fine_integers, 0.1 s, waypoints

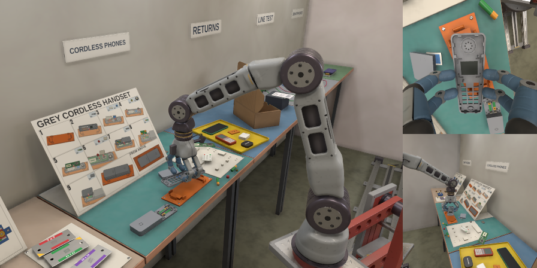R 624 -363 855, 0 0 -100, -16 99 0, 44, tips 18 -31 131, 18 29 130, -18 29 130, -18 -30 130. Base. Camera 1078 524 1467, -46 -79 -41, -87 50 2
62439,-36339,85549,2573,-31276,-45,4406,1842,-3083,13082,1842,2922,13026,-1842,2934,13020,-1842,-2986,13043,0,0,0

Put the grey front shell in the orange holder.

61923,-35923,85244,4027,-31116,-47,2911,1842,-2629,12919,1842,2181,12778,-1842,2191,12776,-1842,-2134,12787,22,-48,2
